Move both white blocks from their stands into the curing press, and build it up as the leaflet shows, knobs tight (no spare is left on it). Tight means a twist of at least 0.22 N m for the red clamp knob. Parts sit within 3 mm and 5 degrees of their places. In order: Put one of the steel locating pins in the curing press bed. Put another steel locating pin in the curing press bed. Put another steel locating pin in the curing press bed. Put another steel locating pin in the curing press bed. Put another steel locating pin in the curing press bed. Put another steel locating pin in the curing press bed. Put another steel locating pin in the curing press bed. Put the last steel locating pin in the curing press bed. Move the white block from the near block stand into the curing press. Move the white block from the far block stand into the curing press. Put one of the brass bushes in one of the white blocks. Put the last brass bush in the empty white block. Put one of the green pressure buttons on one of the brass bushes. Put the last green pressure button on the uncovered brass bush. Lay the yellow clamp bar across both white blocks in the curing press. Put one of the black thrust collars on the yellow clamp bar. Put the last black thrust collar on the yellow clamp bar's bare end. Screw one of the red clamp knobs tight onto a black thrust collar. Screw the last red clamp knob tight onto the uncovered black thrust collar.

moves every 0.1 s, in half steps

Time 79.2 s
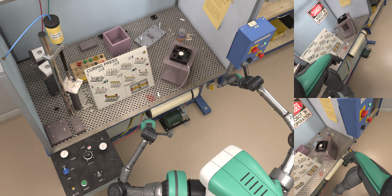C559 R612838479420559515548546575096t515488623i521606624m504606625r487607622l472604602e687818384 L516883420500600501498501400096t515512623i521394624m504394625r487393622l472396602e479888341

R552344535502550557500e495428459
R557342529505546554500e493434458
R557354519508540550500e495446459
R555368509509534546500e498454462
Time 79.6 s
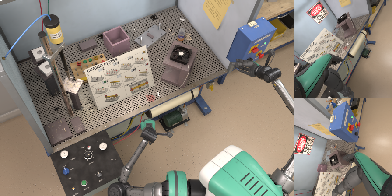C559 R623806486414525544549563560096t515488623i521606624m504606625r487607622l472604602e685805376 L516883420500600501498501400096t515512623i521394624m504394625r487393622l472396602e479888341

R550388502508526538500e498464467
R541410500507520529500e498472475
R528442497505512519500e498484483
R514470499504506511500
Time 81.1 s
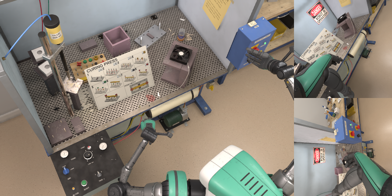C559 R632785487418502557542571556081t515488623i517606624m504562611r486568617l473580609e685799370 L516883420500600501498501400096t515512623i521394624m504394625r487393622l472396602e479888341

Ri498500500m502482467r504472453l505459454
Rm501496486r502494474l503487460
Rm500498493r500499492l500500481
Rr500500494l501500494
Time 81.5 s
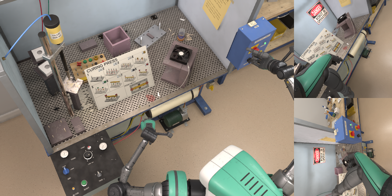C559 R632785487418502557542571556072t515488623i515605624m506544577r490540570l478539562e685799370 L516883420500600501498501400096t515512623i521394624m504394625r487393622l472396602e479888341

R500492497e505506507 L500494500
R498478496r500500498e513516519 L501480498e498480496
R501464496r500500499e515520528 L500466497e496462492
R504462498e510520532 L500464497e496454489
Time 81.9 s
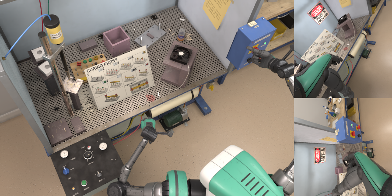C559 R632781486418503557542571557072t515488623i515606624m506543575r490540567l479539560e687801373 L516879420500600501498501400096t515512623i521394624m504394625r487393622l472396602e478884341

R502478501e503526534 L500476500e496464492
R501496506e498532530 Le497482495
R501506508e499524517 L500502503
Re499512507
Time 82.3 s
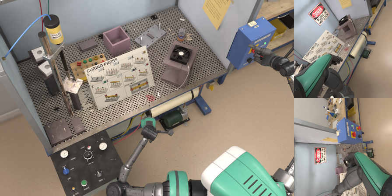C559 R632778486418503557542571556072t515488623i515606624m506543575r490540566l479539560e687806378 L517876420500600501498501400096t515512623i521394624m504394625r487393622l472396602e478879339

hold
hold
hold
R501500498499500502500
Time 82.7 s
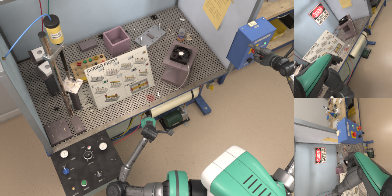C559 R632778487418502557542571557072t515488623i515606624m506543575r490540566l479539560e687807379 L516876420500600501498501400096t515512623i521394624m504394625r487393622l472396602e478879339

R503502500498500509500
R508504499496500517500
R515508494493498530500
R523510491491498545500e537528487
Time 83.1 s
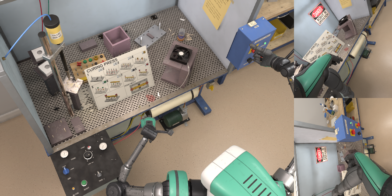C559 R633779487418495557533577554072t515488623i515606624m506543575r490540566l479539560e690809378 L516876420500600501498501400096t515512623i521394624m504394625r487393622l472396602e478879339

R533512488489498556500e546532479
R546512486486500567500
R559510482482500578500
R577508476478502589500e561558457
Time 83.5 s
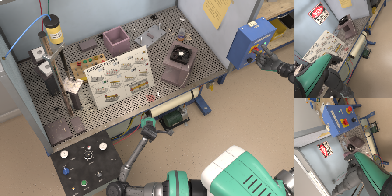C559 R642780484428465559494589546072t515488623i515606624m506543575r490540566l479539560e700817373 L516876420500600501498501400096t515512623i521394624m504394625r487393622l472396602e478880339

R597506471475504599500e562552448
R620504465473508608500e565558432
R638510459469510615500e560558422
R653516453468512619500e556552411
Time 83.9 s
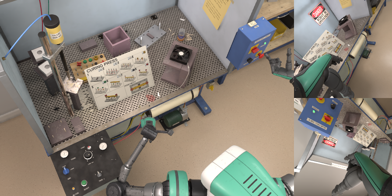C559 R667781478469438572435569532072t515488623i515606624m506543575r490540566l479539560e712828360 L516876420500600501498501400096t515512623i521394624m504394625r487393622l472396602e478879339

R664530447467514624500
R671544439466518625500
R668556429466520625500
R659568419467524624500
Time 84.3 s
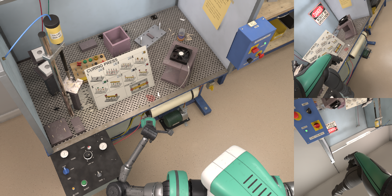C559 R698788469522453585406512531072t515488623i515606624m506543575r490540566l479539560e721837339 L517876420500600501498501400096t515512623i521394624m504394625r487393622l472396602e478880340

R644582412468526619500
R626592405469530615500
R606598398470534611500
R586600394471538606500e479468388
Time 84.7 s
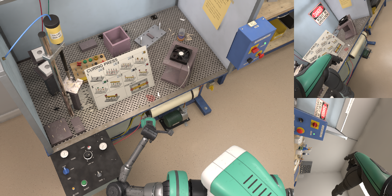C559 R731811448558515580438444555072t515488623i515606624m506543575r490540566l479539560e721836314 L517876420500600501498501400096t515512623i521394624m504394625r487393622l472396602e478880340

R567598389475540599500e469460396
R549594388477544590500e463454407
R533588389477546580500e460454420
R516580396477544572500e459452434
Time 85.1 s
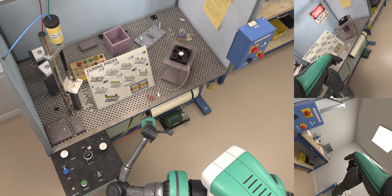C559 R742832425552564557499433575072t515488623i515606624m506543575r490540566l479539560e714828295 L517876420500600501498501400096t515512623i521394624m504394625r487393622l472396602e478879340

R505572403478542560500e460454445
R496562414481538551500e461456457
R490548424484534541500e464460465
R487540437486528533500e471468476
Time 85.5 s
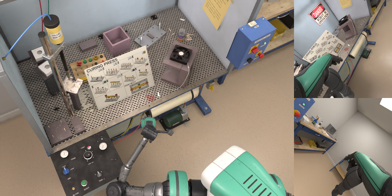C559 R741846406536586535543451576072t515488623i515606624m506543575r490540566l479539560e706820285 L517876420500600501498501400096t515512623i521394624m504394625r487393622l472396602e478880340

R490528453488522524500e478476482
R494518469492514516500e486482491
R496510486495508509500
R498502496
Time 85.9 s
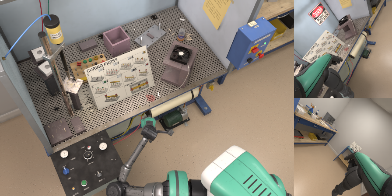C559 R739851398528592527557462573072t515488623i515606624m506543575r490540566l479539560e703816282 L516876420500600501498501400096t515512623i521394624m504394625r487393622l472396602e478879339

hold
R500498500
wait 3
B500500502
B502499507
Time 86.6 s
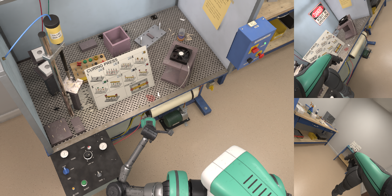C559 R739851398528592526557462573072t515488623i515606624m506543575r490540566l479539560e703816282 L516876420500600501498501400096t515512623i521394624m504394625r487393622l472396602e478879339

B505498515
B508498524
B511497532
B514496541
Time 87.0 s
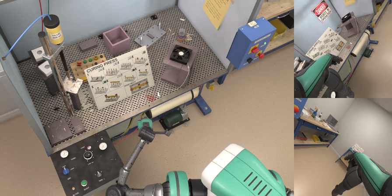C559 R734851409526592528552462576072t515488623i515606624m506543575r490540566l479539560e705816292 L511876418500600501504501400096t515512623i521394624m504394625r487393622l472396602e477879335

B517495549
B519495557
B521495563
B523494570
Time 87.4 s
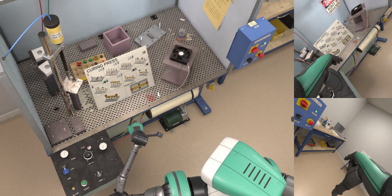C559 R720851438521592532540462583072t515488623i515606624m506543575r490540566l479539560e710816317 L498876411500600501520501402096t515512623i521394624m504394625r487393622l472396602e478879324

B526494575
B527493580
B528494583
B529493586
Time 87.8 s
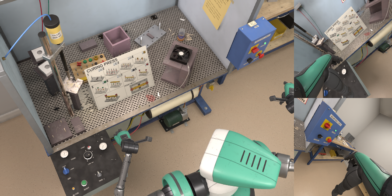C559 R693851473514592535521462590072t515488623i515606624m506543575r490540566l479539560e709816353 L482876399500600501541501409096t515512623i521394624m504394625r487393622l472396602e481879310

B530493588
B530493589
B530493589
B530493588
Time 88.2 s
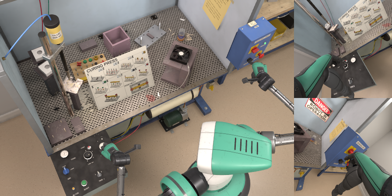C559 R653851505505592538498462593072t515488623i515606624m506543575r490540566l479539560e699816392 L467876381499600501562501422096t515512623i521394624m504394625r487393622l472396602e488879294

B529493586
B528494583
B527493580
B526494576
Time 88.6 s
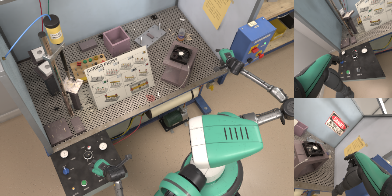C559 R609851525496592538476462590072t515488623i515606624m506543575r490540566l479539560e680816427 L458876361499600500579501438096t515512623i521394624m504394625r487393622l472396602e499879282

B524494570
B521495564
B519495558
B517495551
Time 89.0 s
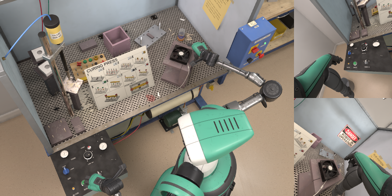C559 R572851534489592536460462584072t515488623i515606624m506543575r490540566l479539560e660816450 L454876344499600500589501454096t515512623i521394624m504394625r487393622l472396602e509879274

B514496542
B511497534
B509498525
B506498517
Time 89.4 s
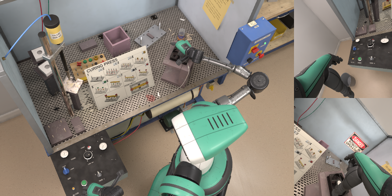C559 R551851535485592535452462579072t515488623i515606624m506543575r490540566l479539560e647816461 L453876335499600500593501463096t515512623i521394624m504394625r487393622l472396602e515879270

hold
B502494508
B506485517
B511473532
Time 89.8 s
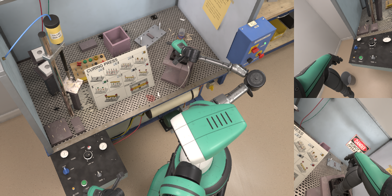C559 R547850535484592535450462578072t515488623i515606624m506543575r490540566l479539560e644816466 L454876333499600501594501466096t515512623i521394624m504394625r487393622l472396602e518879271

B517463544
B521453556
B525446565
B528441572
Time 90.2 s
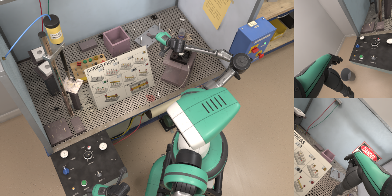C559 R524851548480592533440462570072t515488623i515606624m506543575r490540566l479539560e627816494 L458876335499600500598501478096t515512623i521394624m504394625r487393622l472396602e531879283

B530438575
B530437576
B529439573
B527443568
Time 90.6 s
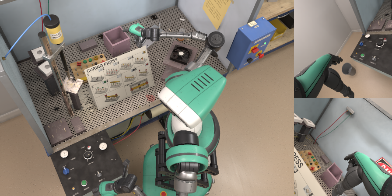C559 R480851562473592527425462555072t515488623i515606624m506543575r490540566l479539560e597816529 L466876339499600500600501502096t515512623i521394624m504394625r487393622l472396602e547879303

B523450560
B518459550
B513470537
B508481523
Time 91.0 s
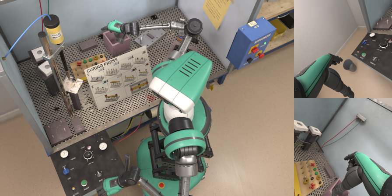C559 R451851565470593522418463543072t515488623i515606624m506543575r490540566l479539560e572816550 L469876343499600499599501516096t515512623i521394624m504394625r487393622l472396602e556879318

hold
hold
hold
hold
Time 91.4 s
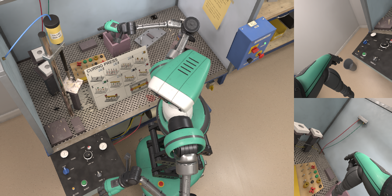C559 R449850564469592522417462542072t515488623i515606624m506543575r490540566l479539560e569816552 L471876342499600500598501518096t515512623i521394624m504394625r487393622l472396602e557879320

hold
R481514505499490496500t500501500i500499500
R463524505498478491500t500506502i500494502
R450540505497470487500t500511501i500489501
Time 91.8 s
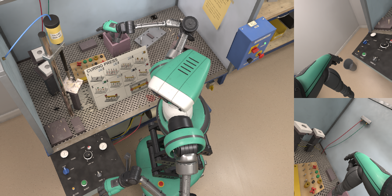C559 R445853565470593519414465536069t515490624i515604624m506543575r490540566l479539560e566816553 L470876342499600500598501518096t515512623i521394624m504394625r487393622l472396602e557879320

R443554505496466485500t500515501i500485501
R440566505495464484500i500488500
R438572503496464485500t500510500i500489500
R442578501496464485500t500511500i500488500
